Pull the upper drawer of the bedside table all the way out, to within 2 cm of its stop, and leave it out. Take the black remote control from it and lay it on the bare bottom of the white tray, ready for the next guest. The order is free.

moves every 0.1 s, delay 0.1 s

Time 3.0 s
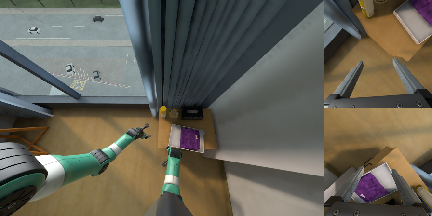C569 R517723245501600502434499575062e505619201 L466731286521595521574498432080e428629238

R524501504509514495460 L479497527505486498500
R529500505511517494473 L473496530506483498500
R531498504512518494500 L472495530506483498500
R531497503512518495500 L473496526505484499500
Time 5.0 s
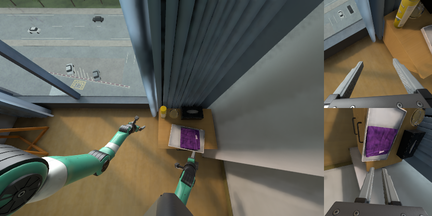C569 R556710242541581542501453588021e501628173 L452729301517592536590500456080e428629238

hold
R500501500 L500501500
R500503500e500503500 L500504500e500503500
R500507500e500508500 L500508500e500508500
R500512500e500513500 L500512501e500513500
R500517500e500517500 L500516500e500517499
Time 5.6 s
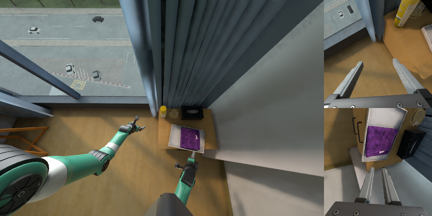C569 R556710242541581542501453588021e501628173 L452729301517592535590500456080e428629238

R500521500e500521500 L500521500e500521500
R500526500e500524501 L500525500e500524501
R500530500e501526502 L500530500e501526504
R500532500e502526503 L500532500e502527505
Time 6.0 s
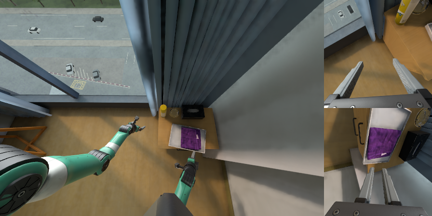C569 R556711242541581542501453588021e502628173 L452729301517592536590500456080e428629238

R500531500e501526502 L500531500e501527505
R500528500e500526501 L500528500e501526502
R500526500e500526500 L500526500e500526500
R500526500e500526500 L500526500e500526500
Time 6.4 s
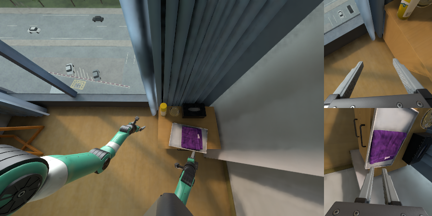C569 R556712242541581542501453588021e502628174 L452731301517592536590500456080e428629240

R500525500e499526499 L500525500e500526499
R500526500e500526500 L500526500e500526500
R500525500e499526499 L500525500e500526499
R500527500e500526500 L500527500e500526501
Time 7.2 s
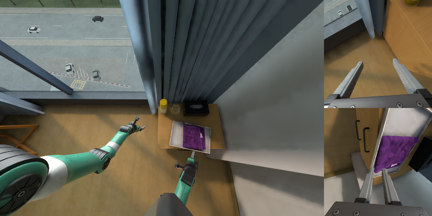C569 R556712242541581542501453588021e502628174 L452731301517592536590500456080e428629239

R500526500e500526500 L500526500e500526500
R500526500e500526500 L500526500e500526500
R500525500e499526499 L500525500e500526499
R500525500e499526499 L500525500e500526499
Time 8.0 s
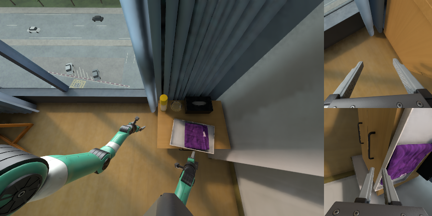C569 R556712242541581542501453588021e502628174 L452730301517592536590500456080e428629239

R499527500e500526500 L500527500e500526500
R500527500e500527500 L500527500e500527501
R500526500e500527500 L500526501e500527499
R500527500e500527500 L500526500e500527500
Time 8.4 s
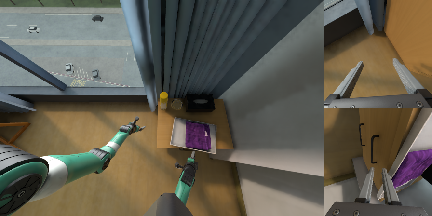C569 R556712242541581542501453588021e502628174 L452730301517592536590500456080e428629239

R500527500e500526500 L500527500e500526500
R500527500e500526500 L500527499e500526500
R500526500e500526500 L500527500e500526500
R500525500e499526499 L500525500e500526499
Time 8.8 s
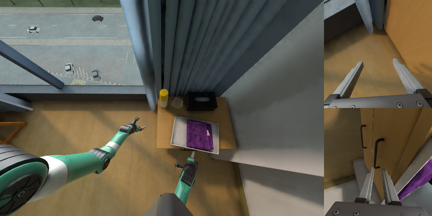C569 R556712242541581542501453588021e502628174 L452731301517592536590500456080e428629239

R500526500e500526500 L500526500e500526500
R500525500e499526499 L500524500e499526498
R500522500e498527498 L500522500e499526496
R500517500e497525496 L500518500e498524494
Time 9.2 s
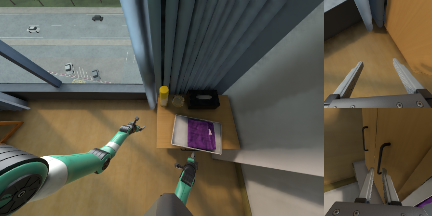C569 R556711242541581542501453588021e502628173 L452730301517592536590500456080e428629239

R500513500e498519497 L500513499e499518495
R500508500e499511499 L500508500e499511498
hold
hold
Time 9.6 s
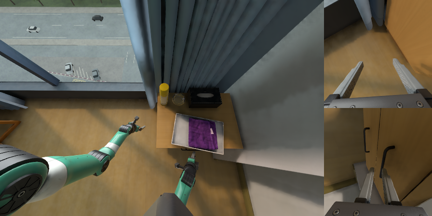C569 R556710242541581542501453588021e501628173 L452728301517592536590500456080e428629238

L500501500
hold
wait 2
R502503505500501500500
R503505510
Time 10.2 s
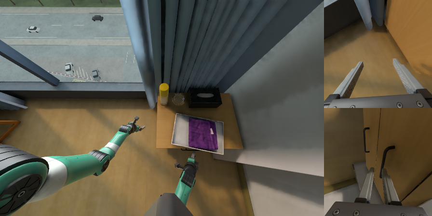C569 R556710242541581542501453588021e502628173 L452729301517592536590500456080e428629238

R505508515
R506510517
R507511514
R507512511
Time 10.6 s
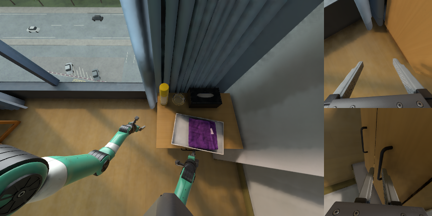C569 R558713247541581542502453588021e506627180 L452729301517592536590500456080e428629238

R506511507
R505510505
R503506503
hold
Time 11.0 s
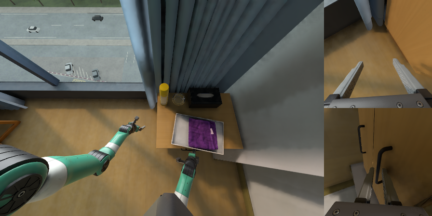C569 R560716249541581542502453588021e510624186 L452729301517592536590500456080e428629238

hold
R500501500500500500480
hold
R500500500
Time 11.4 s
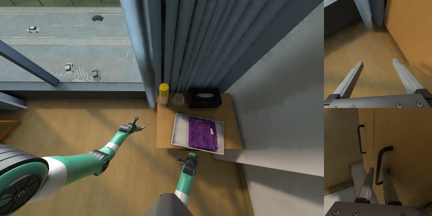C569 R560717250541581542502453588009e511624187 L452729301517592536590500456080e428629238

hold
hold
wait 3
R500500494500501500500
R500500486
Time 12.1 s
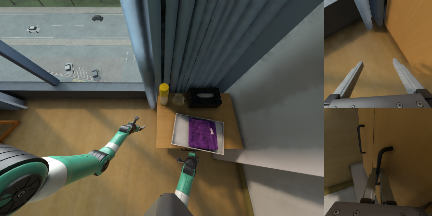C569 R560717250541581542501453588009e510624186 L452729301517592536590500456080e428629238

R500500472
R500500458499501500500
R500500447
R500500441
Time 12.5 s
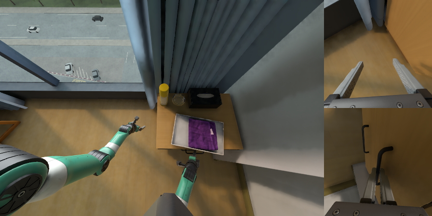C569 R560717241541581542501453588009e505628175 L452729301517592536590500456080e428629237

R500500439498501499500
R500500438498502499500
R500500438498502499500
R500500437498502499500
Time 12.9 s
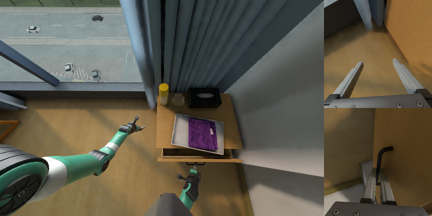C569 R560717221540582542501454589009e495629164 L452729301517592536590500456080e428629238

R500500436498502499500
R500500437497502499500
R500500441
R500500447
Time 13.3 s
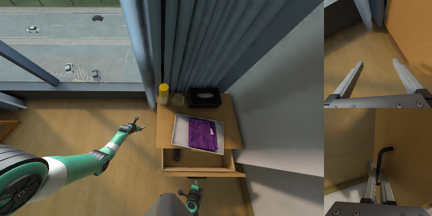C569 R559717201540582540501456590009e487628163 L452729301517592536590500456080e428629238

R500500456
R500500464
R500500471
R500500478
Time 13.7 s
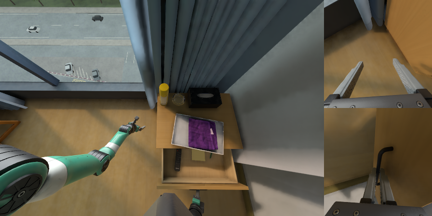C569 R559717187541582540501456590009e486628166 L452729301517592536590500456080e428629238

R500500485
hold
hold
hold
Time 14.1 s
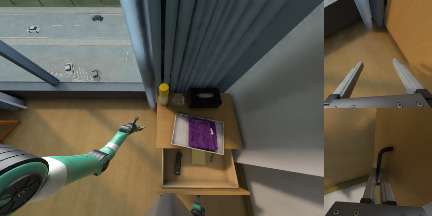C569 R559717183541582539501456590009e487628167 L452729301517592536590500456080e428629238

R500500494
R500500491
R500500489
R500500490
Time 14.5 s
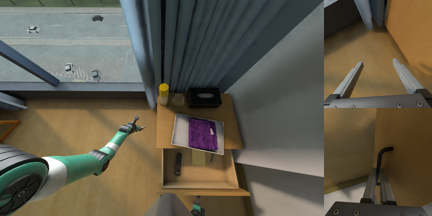C569 R559717182541582539501456590009e487628167 L452729301517592536590500456080e428629237

R500500489
hold
hold
hold
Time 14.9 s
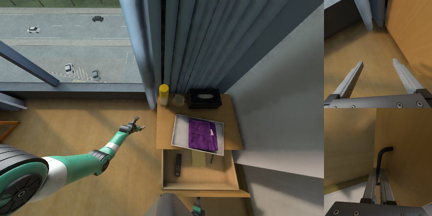C569 R559717181541582540501456590009e487629166 L452729302517592536590501456080e428629237

R500500494499501500510
R500501498500501500509
hold
hold
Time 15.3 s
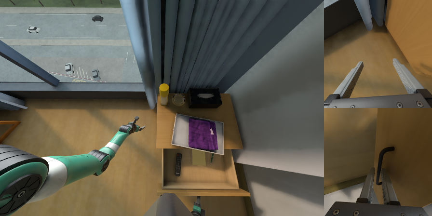C569 R559717181541582540501456590019e487628167 L452729301517592535590500456080e428629238

R498496499499500499500
R495490495498500498500
R490479489496502497500
R487470487496507498500
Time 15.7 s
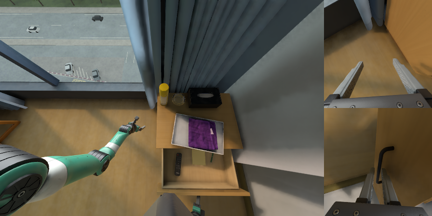C569 R558714180543582538501458591018e483628168 L452729301517592536590500456080e428629238

R487459488499517500500
R488452492503526503500
R488445502509534505500
R487443514515537507500
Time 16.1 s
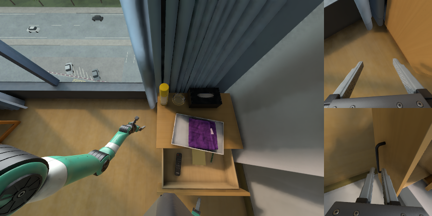C569 R553699177549583527525457587018e468624170 L452729301517592536590501456080e428629238

R485450529521535509500
R483461542526532512500
R480478550527527515500
R478493554527523518540
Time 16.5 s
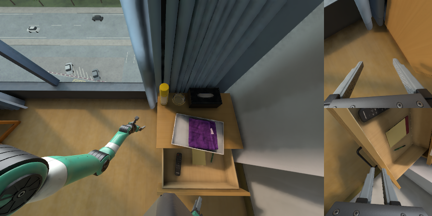C569 R548685188549582529560444557018e460620156 L452729301517592536590500456080e428629238

R476509554524520522540
R475521553521519525540
R475533550517519527538
R475542547513520528500
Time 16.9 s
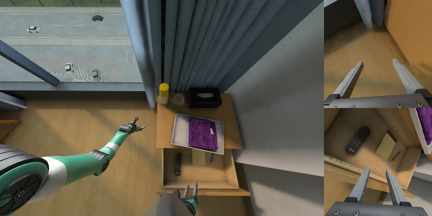C569 R540690206535584541584452526056e470622147 L452729301517592536590500456080e428629238

R477550543509521529500
R479553539506522529500
R481552535504522528500
R483547531503521525500
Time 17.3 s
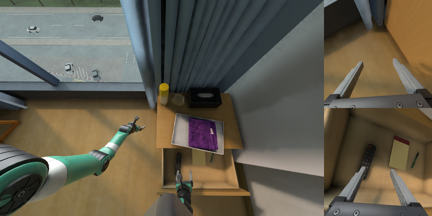C569 R533707219517589542598481499066e485627153 L452729301517592536590500456080e428629238

R486535523502517519500
R489523516501512513500
R493512508
R497506504500503503500
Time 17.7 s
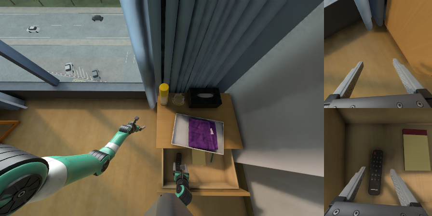C569 R529717226508591541599499483066e492629160 L452729301517592536590500456080e428629238

R499502501
hold
hold
R500504499500499500500
R500510499
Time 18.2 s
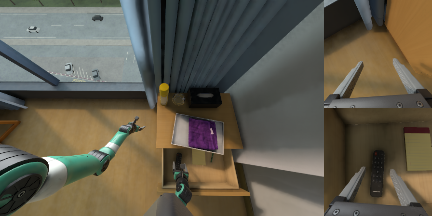C569 R529717226508591541598500482066e492629161 L452729301517592536590500456080e428629238

R500516499500499500500
R501520499500499500500
R500520499
R500519499
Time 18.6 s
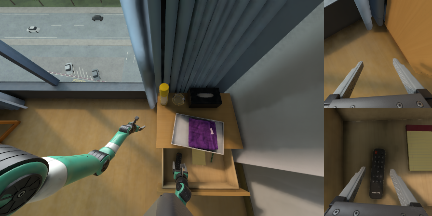C569 R529723226507591541599500483066e495629164 L452729301517592536590500456080e428629238

R500515500
R500512500
hold
hold
